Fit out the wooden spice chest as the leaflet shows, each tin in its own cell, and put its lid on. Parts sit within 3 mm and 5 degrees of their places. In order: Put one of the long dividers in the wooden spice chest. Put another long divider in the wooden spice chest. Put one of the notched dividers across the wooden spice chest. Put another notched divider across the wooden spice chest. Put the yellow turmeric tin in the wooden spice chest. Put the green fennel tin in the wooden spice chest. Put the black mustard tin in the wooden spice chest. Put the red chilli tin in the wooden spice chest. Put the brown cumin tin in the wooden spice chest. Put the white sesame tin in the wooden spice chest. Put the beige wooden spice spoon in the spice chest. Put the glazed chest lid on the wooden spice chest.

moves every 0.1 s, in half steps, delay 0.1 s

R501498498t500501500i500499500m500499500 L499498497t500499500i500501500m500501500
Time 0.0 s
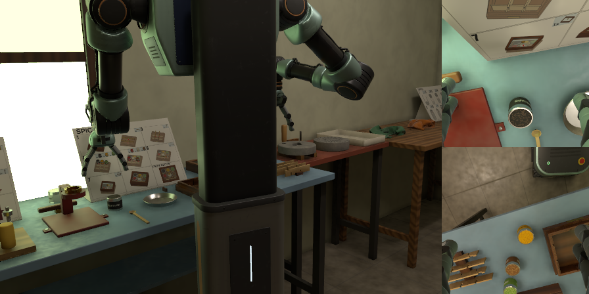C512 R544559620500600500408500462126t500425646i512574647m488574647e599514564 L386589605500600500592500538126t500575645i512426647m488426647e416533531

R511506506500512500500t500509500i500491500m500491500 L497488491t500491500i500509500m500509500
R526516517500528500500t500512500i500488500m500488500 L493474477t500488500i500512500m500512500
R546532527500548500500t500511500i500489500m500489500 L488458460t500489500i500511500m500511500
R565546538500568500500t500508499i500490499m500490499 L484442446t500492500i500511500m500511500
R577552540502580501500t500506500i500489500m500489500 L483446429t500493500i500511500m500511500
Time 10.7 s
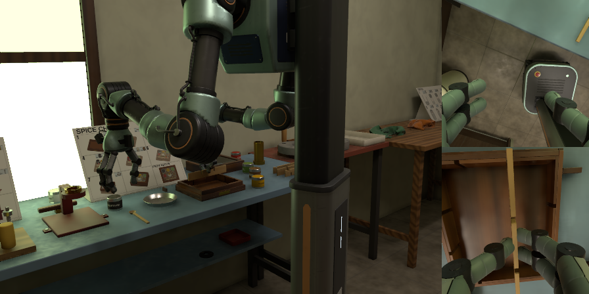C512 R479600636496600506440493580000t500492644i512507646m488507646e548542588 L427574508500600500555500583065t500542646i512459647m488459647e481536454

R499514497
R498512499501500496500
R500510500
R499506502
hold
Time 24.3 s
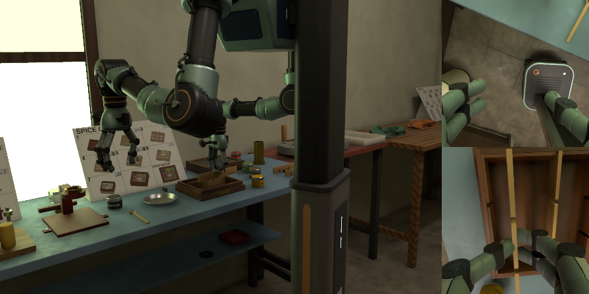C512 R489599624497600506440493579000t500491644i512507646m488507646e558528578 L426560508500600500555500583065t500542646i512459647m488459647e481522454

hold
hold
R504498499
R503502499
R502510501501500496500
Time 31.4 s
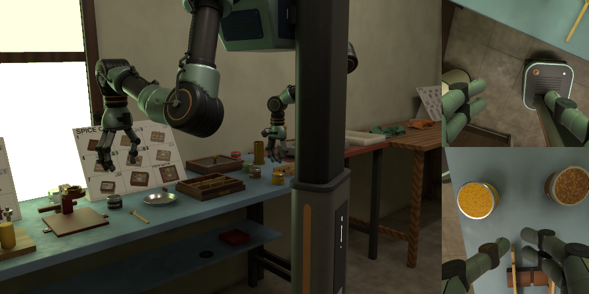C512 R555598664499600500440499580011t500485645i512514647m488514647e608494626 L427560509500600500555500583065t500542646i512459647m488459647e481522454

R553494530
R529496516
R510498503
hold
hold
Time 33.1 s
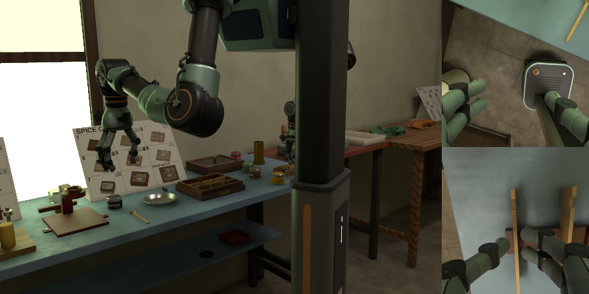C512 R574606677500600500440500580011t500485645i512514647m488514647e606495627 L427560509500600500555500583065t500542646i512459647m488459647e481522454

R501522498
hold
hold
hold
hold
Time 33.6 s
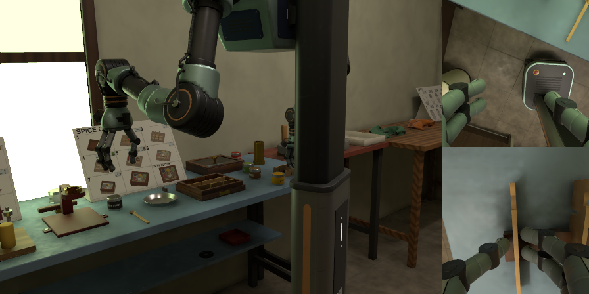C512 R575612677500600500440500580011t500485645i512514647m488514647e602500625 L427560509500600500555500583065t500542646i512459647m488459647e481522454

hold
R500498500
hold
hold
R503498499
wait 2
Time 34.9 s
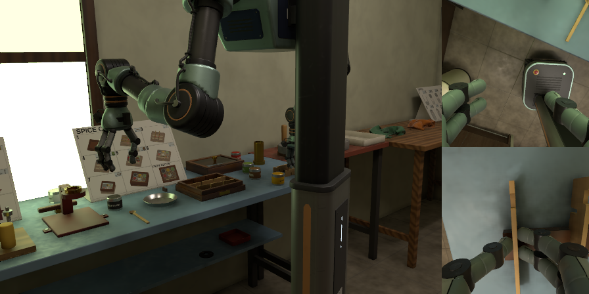C512 R575612678500600500440500580002t500490646i512510647m488510647e602500625 L427560509500600500555500583065t500542646i512459647m488459647e481522454

Rt500524486i500481490m500481490
Rt500531478i500475485m500474485
R501496498m500475486
R501494498t500530480i500475486m500475486
R501476498
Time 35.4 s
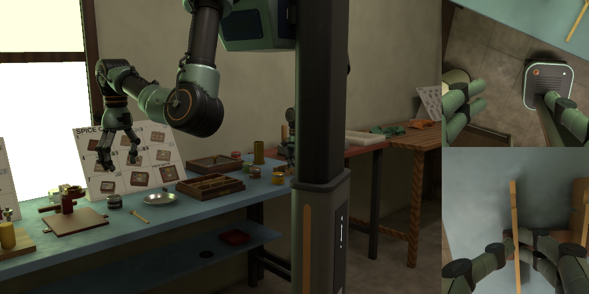C512 R575612678500600500440500580000t500493644i512508646m488508646e602500625 L427560509500600500555500583065t500542646i512459647m488459647e481522454

R501450498t500529481
R483438488500492500500
R452436472497478501500
R424454456497466501500
R400476444499454502500
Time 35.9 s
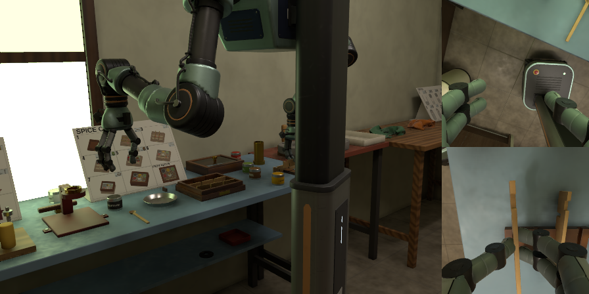C512 R571600675500600500434500575000t500493644i512508646m488508646e608489630 L427560509500600500555500583065t500542646i512459647m488459647e481522454

R389492439499450504500
R389496441499450504500
R389496441499448502500
R389498439499448502500
R389498439499448504500
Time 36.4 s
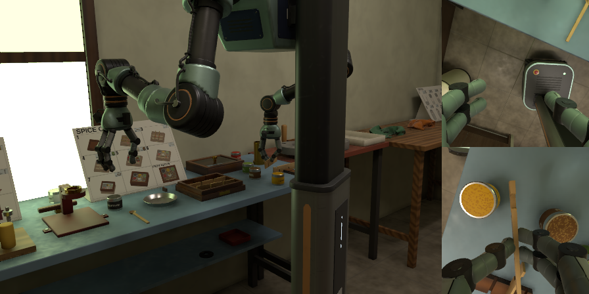C512 R542597660498600499407499538000t500493644i512508646m488508646e602503621 L427560509500600500555500583065t500542646i512459647m488459647e481522454

R391498441501450504500
R389498439501450504500
R389498439501450503500
R389500439501448503500
R388500438501448504500
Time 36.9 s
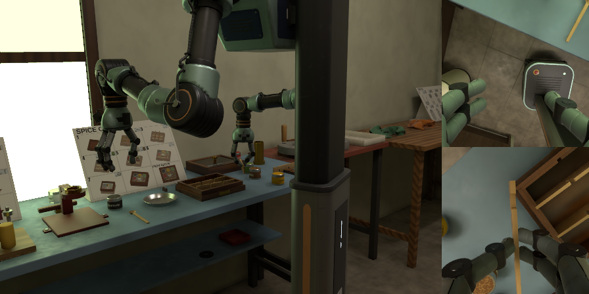C512 R512597644496600498401496491000t500493644i512508646m488508646e579523603 L427560509500600500555500583065t500542646i512459647m488459647e481522454

R391500439501450504500
R395500443501450503500m500474485
R408504447501456503500
R435510462501468503500
R461512477501480503500
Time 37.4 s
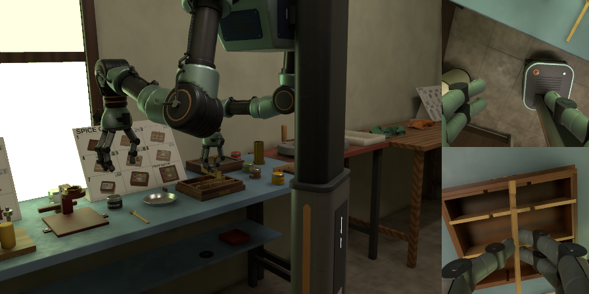C512 R482598628495600496415494447000t500493644i512508646m488508646e551529587 L427560508500600500555500583065t500542646i512459647m488459647e481522454

R488506492
hold
R504498501499500502500
hold
hold
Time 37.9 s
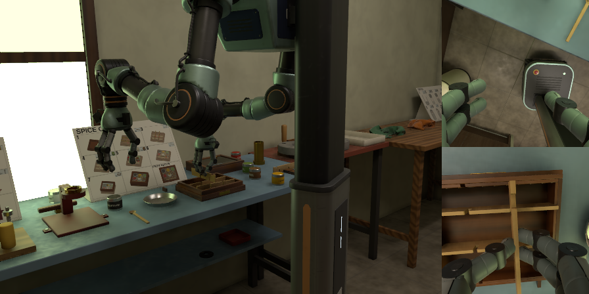C512 R477600625494600496421493439000t500493644i512508646m488508646e546528585 L427560508500600500555500583065t500542646i512459647m488459647e481522454

hold
hold
R504500501
hold
hold
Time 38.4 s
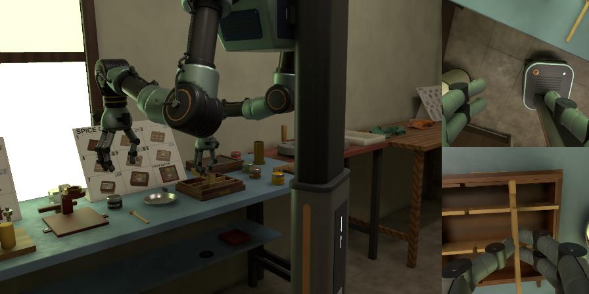C512 R477600625494600496421493440000t500493644i512508646m488508646e547528585 L427560508500600500555500583065t500542646i512459647m488459647e481522454

hold
R504508499501500504500
R505516497501502509500
R505516497501502509500
R504510499503500505500t500528482i500474486
R503508499
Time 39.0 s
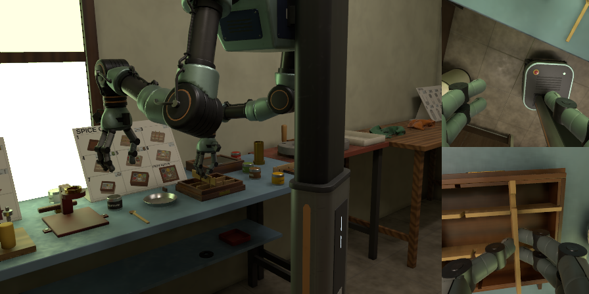C512 R478603625490599497421490440000t500493644i512508646m488508646e549528585 L427560508500600500555500583065t500542646i512459647m488459647e481522454

R497504497
R498500499
R504500501
hold
R506500502
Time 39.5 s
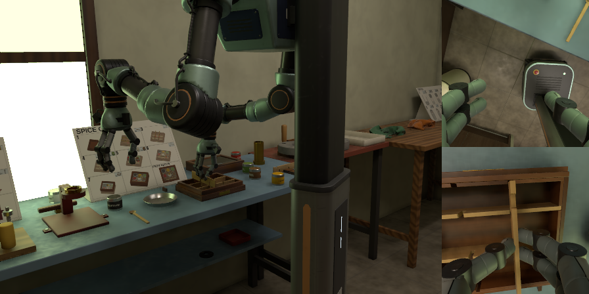C512 R477604625489599497421490440000t500493644i512508646m488508646e549528584 L427560508500600500555500583065t500542646i512459647m488459647e481522454

R504500501498500499500
R503500499496500499500
R503502499497500497500
R504502499497500497500
hold
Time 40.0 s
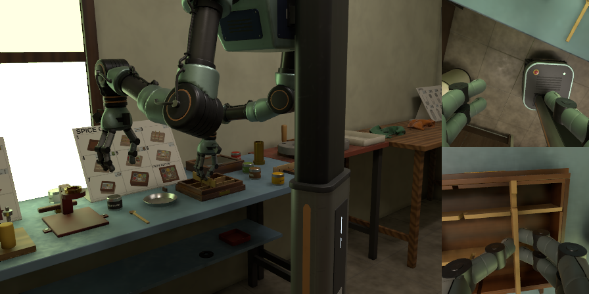C512 R478605625490599495421490440000t500493644i512508646m488508646e549528586 L427560508500600500555500583065t500542646i512459647m488459647e481522454

R501498496
hold
R499500496
R501500498
R502500501
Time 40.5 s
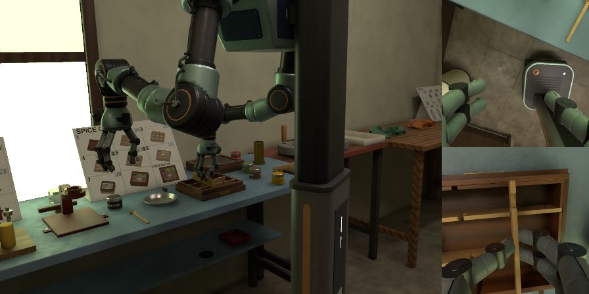C512 R478605625491599495420490440000t500493644i512508646m488508646e548528586 L427560508500600500555500583065t500542646i512459647m488459647e481522454

R503502503
R501504503
hold
hold
hold
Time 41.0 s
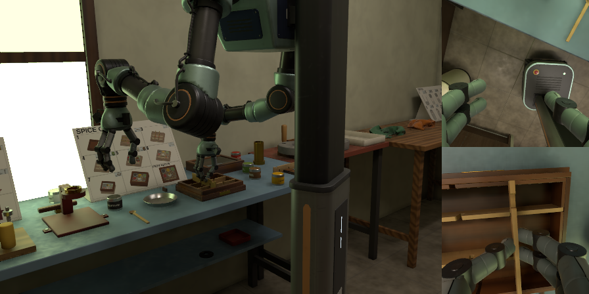C512 R478606625491599495421489440000t500493644i512508646m488508646e548528586 L427560508500600500555500583065t500542646i512459647m488459647e481522454

R502500501
R502506501
R502510501t500528483i500474485m500473485
R502510501
R502510501
R502510501
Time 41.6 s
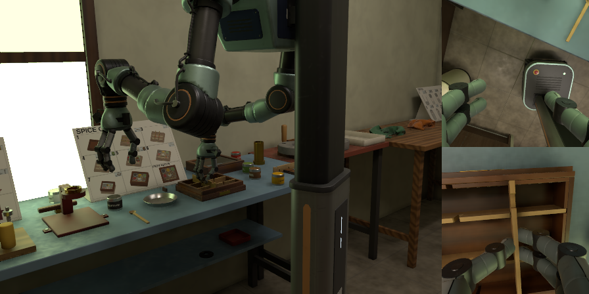C512 R478608625491599495421490440000t500493644i512508646m488508646e548528586 L427560508500600500555500583065t500542646i512459647m488459647e481522454

R503510499
R503510499
R503510499
R502508501
R502504501
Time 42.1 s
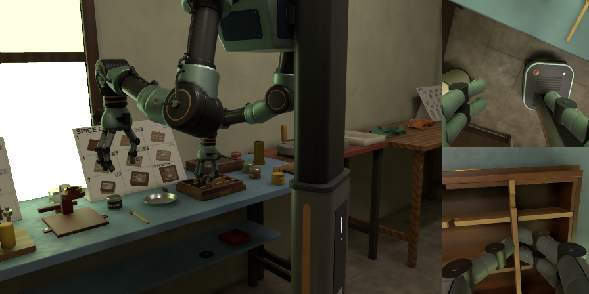C512 R478611625491599495421490440000t500493644i512508646m488508646e547528587 L427560508500600500555500583065t500542646i512459647m488459647e481522454

R502502501
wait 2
Rt500526483i500475485m500474485
Rt500513493i500487494m500487494
Rt500499500i500500501m500500501
R502498501t500498500i500502500m500502500
R502492501t500498500i500503500m500503500
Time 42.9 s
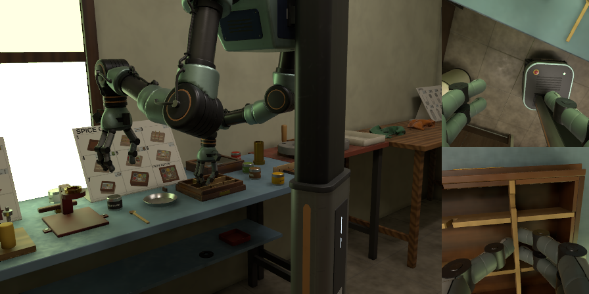C512 R478612625491599494421489440000t500492644i512508646m488508646e547528587 L427560508500600500555500583065t500542646i512459647m488459647e481522454

R504470501t500497500i500503499m500503499
R511448506498504499500
R541448528499522497500i500502500m500502500
R575464554497542495500t500498500
R593480570497550495500
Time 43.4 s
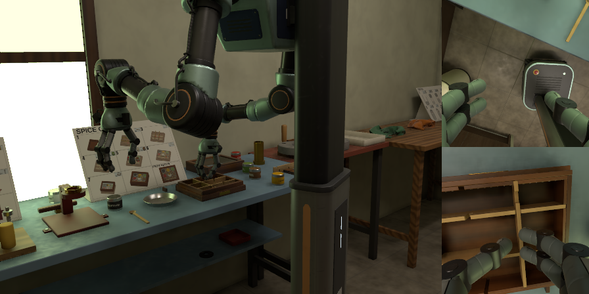C512 R481603628492600495416490446008t500488645i512512646m488512646e552529588 L426560508500600500555500583065t500542646i512459647m488459647e481522454

R597492576497554495500i500501500m500501500
R601496579497556495500t500499500
R597494576497556495500t500499501
R596492573500556494500
R598494574500556494500
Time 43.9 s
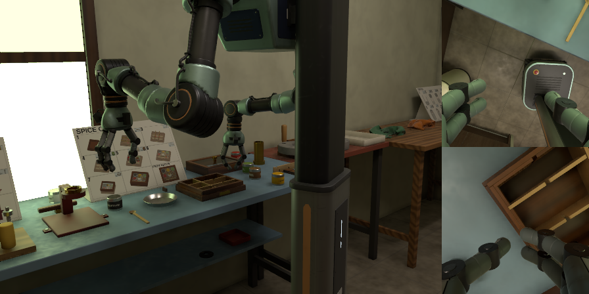C512 R507600648494600496400494494011t500486645i512513646m488514646e574524605 L427560509500600500555500583065t500542646i512459647m488459647e481522454

R600494575499556496500
R598494574499556496500
R600494575501556496500
R596492573501554496500
R598492574501554496500
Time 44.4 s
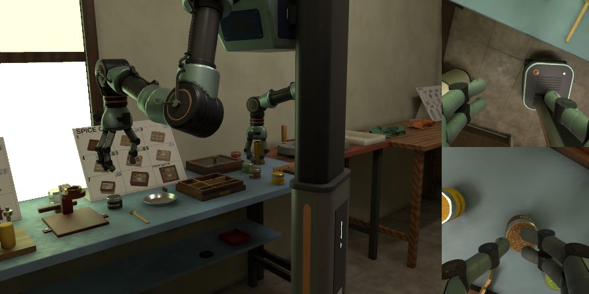C512 R534599668497600498411499545011t500485646i512514646m488514646e591510622 L427560509500600500555500583065t500542646i512459647m488459647e481522454

R593492570501552496500
R573494553503542497500
R553496538503530499500
R529496520501516498500
hold
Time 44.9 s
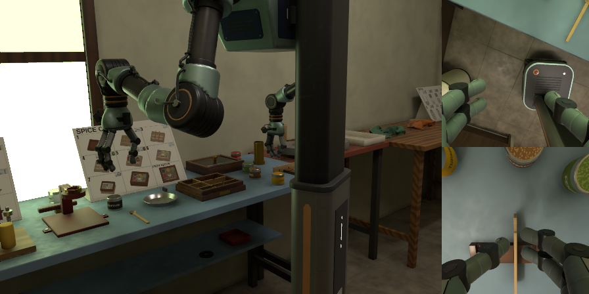C512 R555598686500600500438500578011t500485646i512514646m488514646e598498632 L427560509500600500555500583065t500542646i512459647m488459647e481522454

hold
R501498498502500501500
R501498498
hold
hold
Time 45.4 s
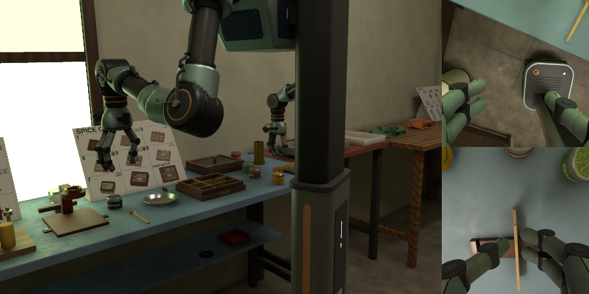C512 R556597686500600500440500580011t500485646i512514646m488514646e598498632 L427560509500600500555500583065t500542646i512459647m488459647e481522454

hold
R499498496
hold
hold
hold
R518516510
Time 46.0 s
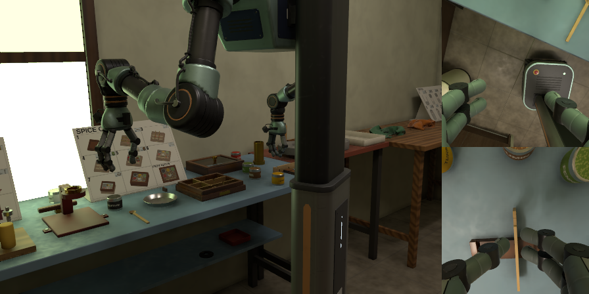C512 R556597686500600500440500580011t500485646i512514646m488514646e598498632 L427560509500600500555500583065t500542646i512459647m488459647e481522454

R534534524
R538544527
R531546521
R518546510
R506540502
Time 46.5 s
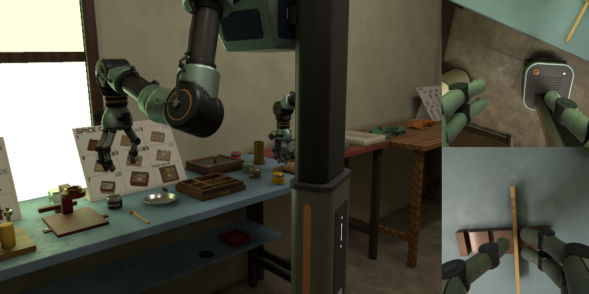C512 R564608692500600500440500580011t500485646i512514646m488514646e591503632 L427560509500600500555500583065t500542646i512459647m488459647e481522454

R501522498
R501504498
hold
hold
Rt500506500i500496500m500496500
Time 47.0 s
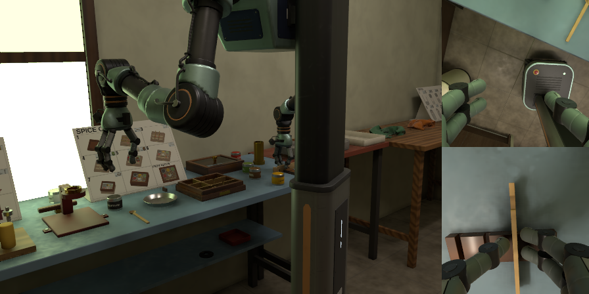C512 R564612692500600500440500580011t500485646i512514646m488514646e585507631 L427560509500600500555500583065t500542646i512459647m488459647e481522454

hold
R501498498t500506500i500496500m500495500
Rt500506500i500495500m500495500
Rt500501499i500499500m500499500
Rt500513493i500491496m500491496
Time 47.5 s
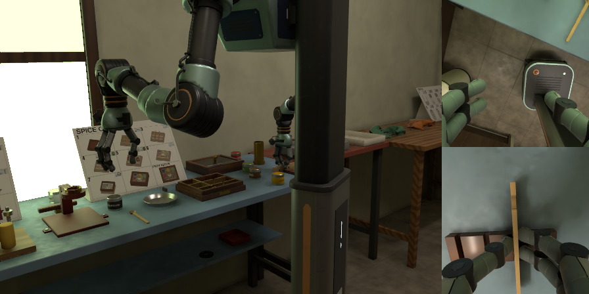C512 R564612692500600500440500580002t500491647i512510647m488510647e585507631 L427560509500600500555500583065t500542646i512459647m488459647e481522454

Rt500525485i500482490m500482490
Rt500532478i500475486m500475486
R501496498
R501492498
R501476498t500530480
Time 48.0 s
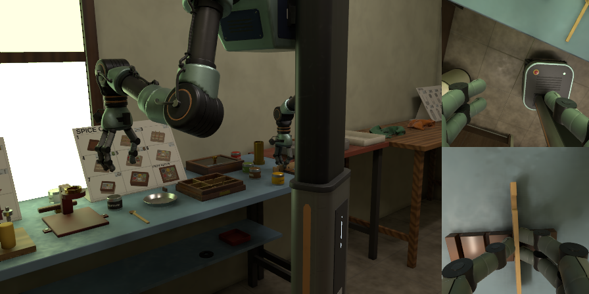C512 R564612692500600500440500580000t500493644i512509646m488509646e585507631 L427560509500600500555500583065t500542646i512459647m488459647e481522454

R503454499m500475486
R487440487500492500500
R462436469499476502500
R436450445497460501500
R415474430497450501500
